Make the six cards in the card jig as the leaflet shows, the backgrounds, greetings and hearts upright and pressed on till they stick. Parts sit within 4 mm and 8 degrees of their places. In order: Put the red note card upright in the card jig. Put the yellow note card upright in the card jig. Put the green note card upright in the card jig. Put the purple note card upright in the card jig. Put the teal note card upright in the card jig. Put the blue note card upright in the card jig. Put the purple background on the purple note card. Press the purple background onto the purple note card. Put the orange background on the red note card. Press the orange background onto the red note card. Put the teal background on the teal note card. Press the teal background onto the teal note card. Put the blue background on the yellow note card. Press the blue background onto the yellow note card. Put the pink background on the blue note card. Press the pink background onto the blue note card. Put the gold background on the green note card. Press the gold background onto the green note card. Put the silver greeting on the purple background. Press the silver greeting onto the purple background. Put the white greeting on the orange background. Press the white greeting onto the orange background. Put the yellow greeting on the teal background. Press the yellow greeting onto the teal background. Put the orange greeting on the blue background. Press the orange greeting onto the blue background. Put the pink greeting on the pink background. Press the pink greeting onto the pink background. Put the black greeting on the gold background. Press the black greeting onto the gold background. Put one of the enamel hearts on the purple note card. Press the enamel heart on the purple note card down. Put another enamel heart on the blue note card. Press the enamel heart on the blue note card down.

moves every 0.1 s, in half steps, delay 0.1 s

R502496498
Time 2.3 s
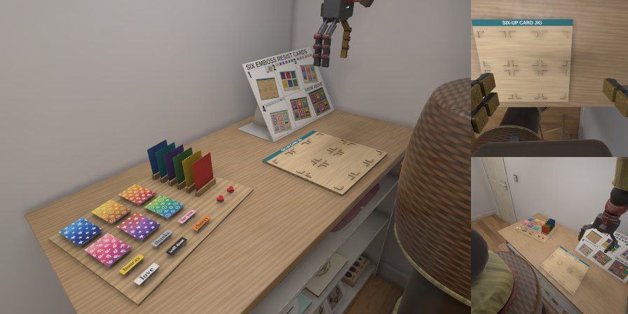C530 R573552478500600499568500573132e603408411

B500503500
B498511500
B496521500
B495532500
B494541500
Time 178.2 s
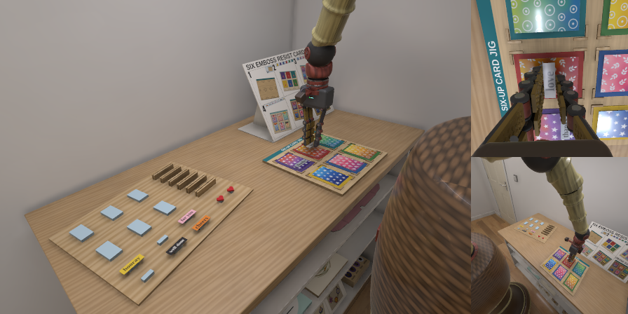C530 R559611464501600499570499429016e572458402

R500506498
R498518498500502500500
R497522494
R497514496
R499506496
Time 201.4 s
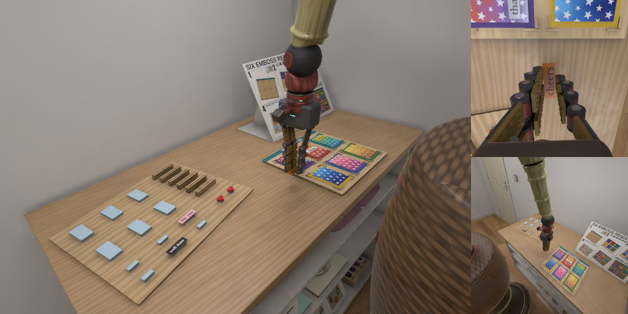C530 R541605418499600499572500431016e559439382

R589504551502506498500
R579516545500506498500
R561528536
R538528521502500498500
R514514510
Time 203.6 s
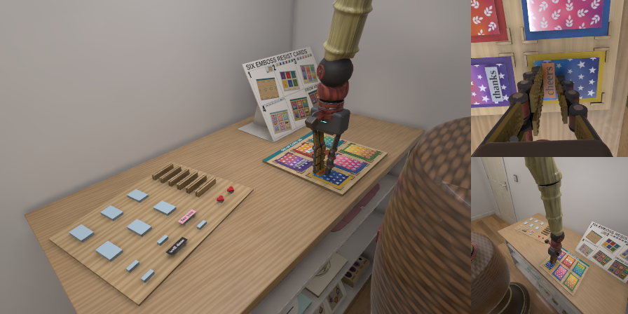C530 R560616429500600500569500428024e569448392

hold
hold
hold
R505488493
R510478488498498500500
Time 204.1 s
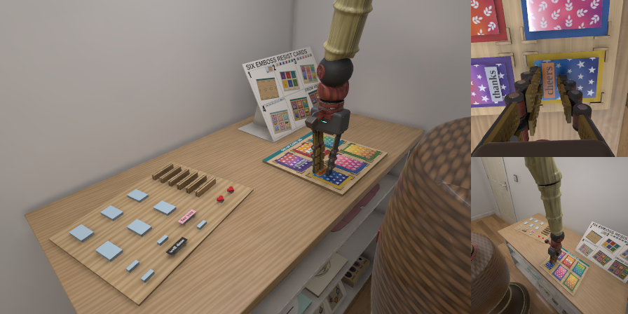C530 R560615428500600500569499428026e570448392

R517480481
R520492478
R513504483
R501508496
R498510498
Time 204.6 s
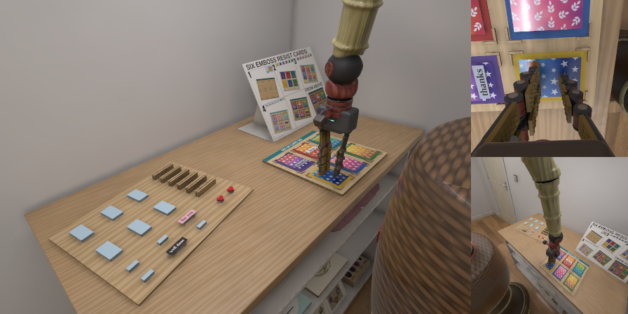C530 R563614425500600499570499429026e572447391

R500510498
R501508496
R503506495500500500500
hold
hold
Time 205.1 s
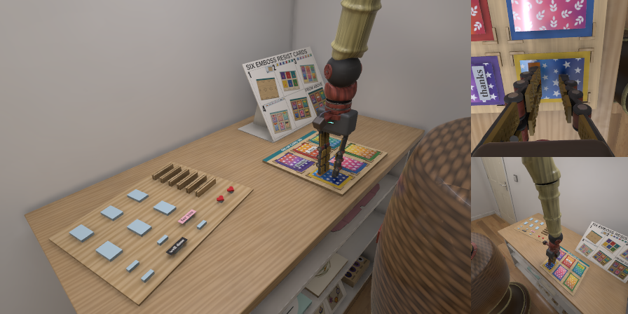C530 R563615425500600500570500429025e572447391

R501496496
R499480494
R480454489
R456436482500498500500
R429450466500496500500
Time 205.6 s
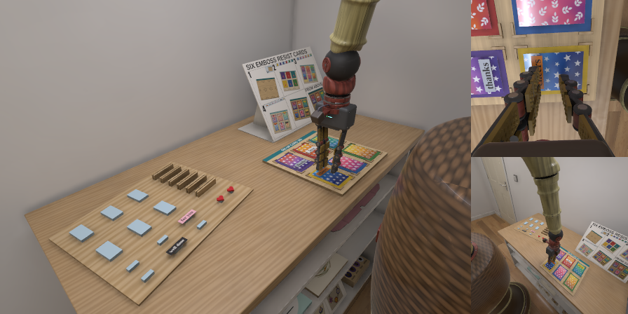C530 R558607424500600499570500429026e569440387

R409474460500494500500
R401490457500494500500
R399494459500494500500
R401498457498494502500
R401498457498492502500
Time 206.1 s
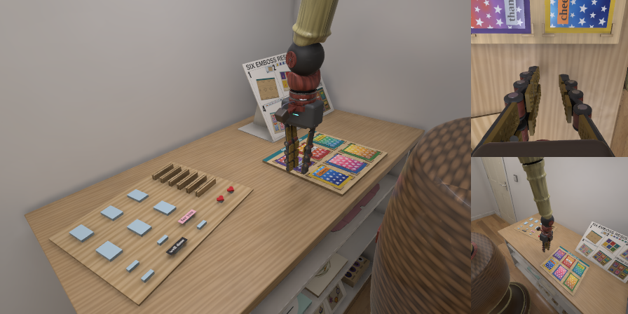C530 R533604413501600500574499433026e553438378

R401496457500492502500
R399496457500494502500
R400498455498494502500
R401498457498494502500
R399498459500494502500
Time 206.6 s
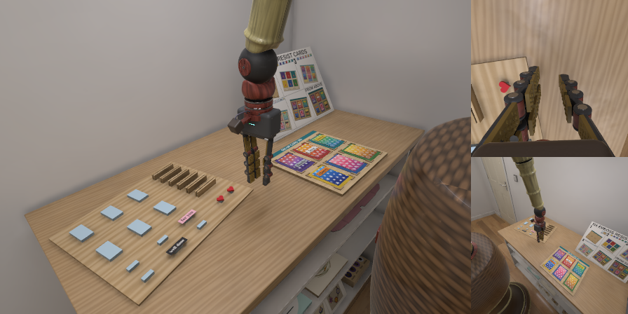C530 R506604402501600500578499438026e537440369

R401498459500494502500
R401498457498492502500
R403498459499492504500
R403500459499494504500
R407506460498496502500
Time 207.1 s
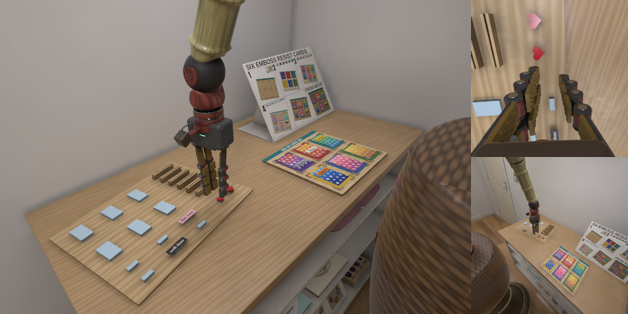C530 R479605391501600500582500443026e523444360

R421518468
R443528476500498502500
R469520487
hold
hold
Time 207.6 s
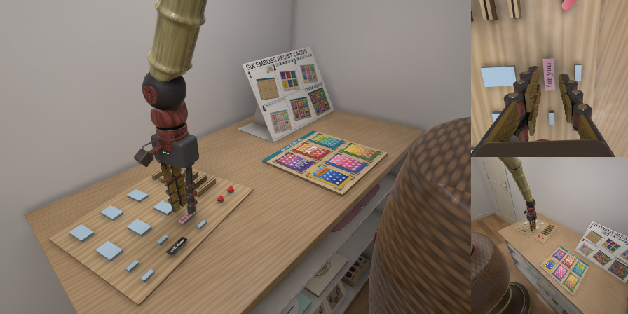C530 R466610385501600500583500444026e514451357

hold
hold
hold
hold
R502498500
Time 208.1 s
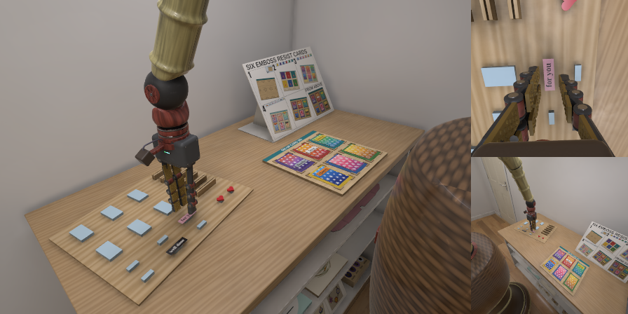C530 R466610386500600500583500444026e515451357

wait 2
R502496502
hold
R502506500
R502524500
R502532500
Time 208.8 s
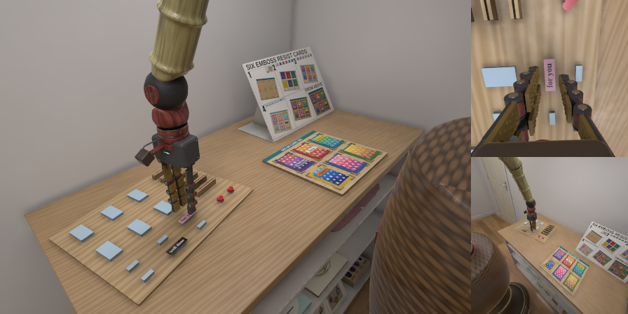C530 R466611386500600500583500444026e514453358

R502524500
R502510500
hold
hold
hold
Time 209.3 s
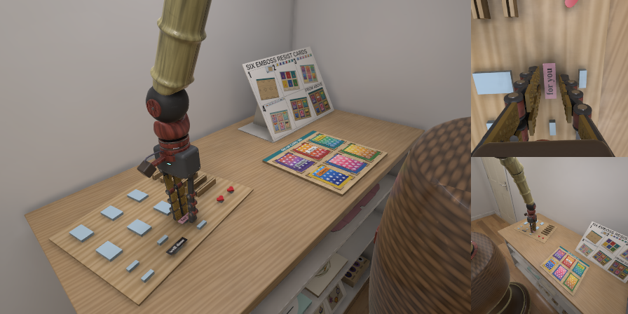C530 R466616386500600500583500444026e512456358

hold
R502498502500500500487
hold
R504496499
hold
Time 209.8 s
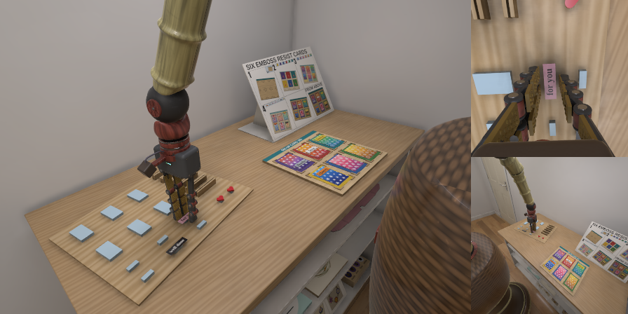C530 R466616386500600500583500444024e512456358

hold
hold
hold
hold
R511480504500500500496
R524448510
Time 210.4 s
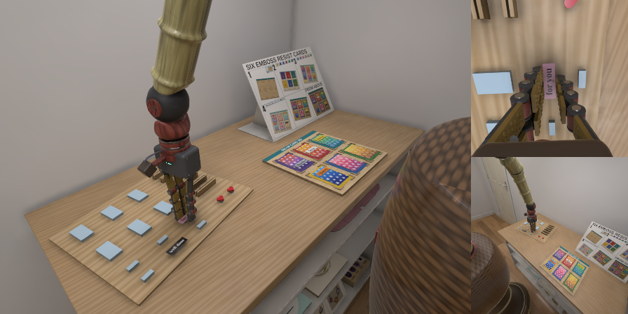C530 R466615386500600500583500444016e513455358

R551434521500502500500
R579450532498504500500
R599476541498506498500
R604492544500506498500
R604498544500506498500
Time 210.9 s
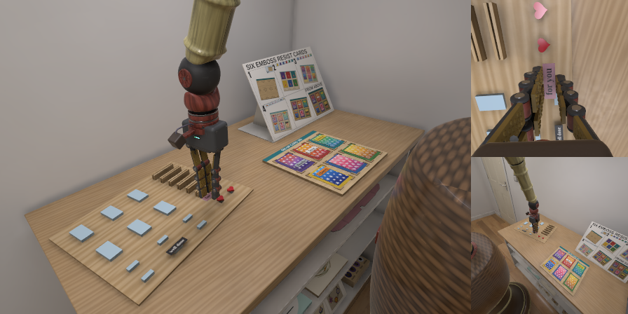C530 R486605395499600500581500441016e526443364

R604498544500506498500
R606498544502506498500
R606498544502506500500
R605498542
R606498544500504498500
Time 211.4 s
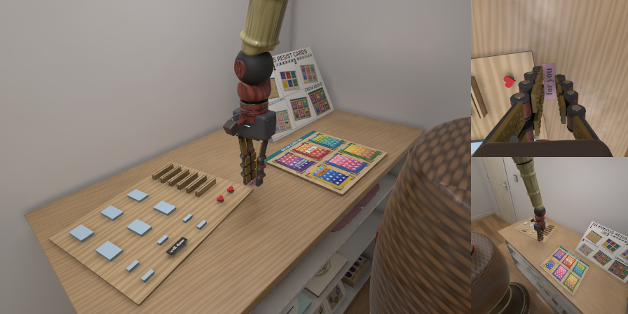C530 R514605406499600500578501437016e542440373

R606498544500506498500
R604498546502506498500
R604498544502506498500
R603498542502506498500
R605498542502506498500
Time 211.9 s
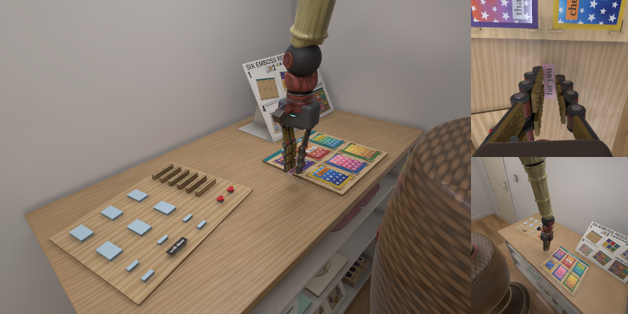C530 R541605418499600499574500433016e559439382

R606496544500504498500
R604496544500504498500
R604498544502506498500
R603500542502506498500
R601504541
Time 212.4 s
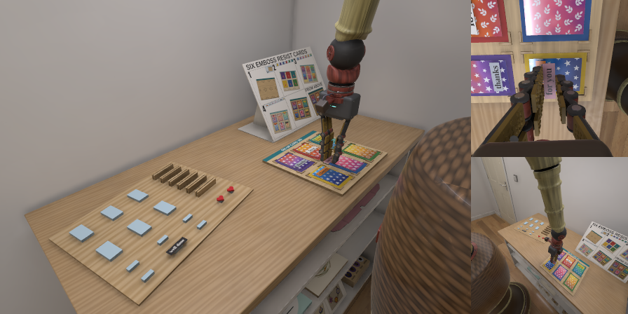C530 R569605430499600499571500429016e577440389

R590514536499502496500
R572530529
R546530520502502498500
R520514507
R504500499
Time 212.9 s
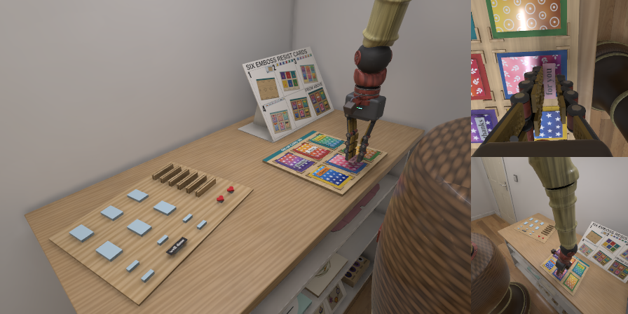C530 R585611437499600499570500428016e587446395

hold
hold
hold
R500512498
R497524496
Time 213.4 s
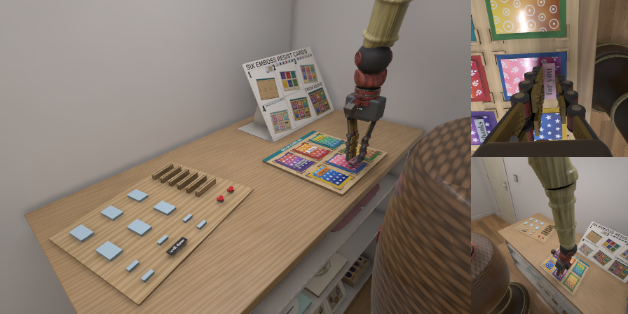C530 R585612437500600499570499428016e587447396

R497522496500502500500
R498510500
R500502498
hold
hold
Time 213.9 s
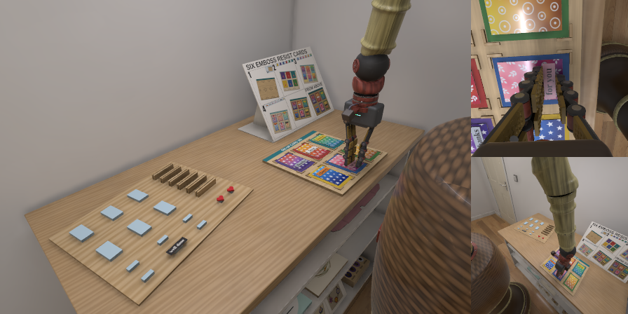C530 R585616437500600499569499428016e587450397

R499500496500500500510
hold
hold
hold
hold
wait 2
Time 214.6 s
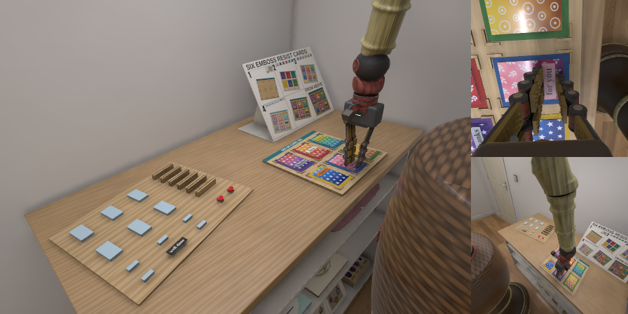C530 R585616437500600499569499428023e587450397

hold
hold
hold
R504488491500498500500
R512480486
R519482480
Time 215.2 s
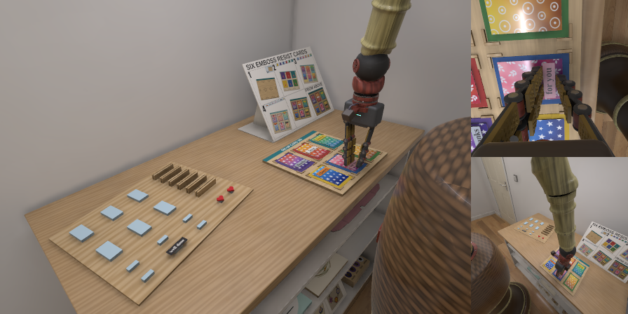C530 R585615436500600499570499428026e587448396

R522494478
R513504483
R501506496
R496510501
R498512498
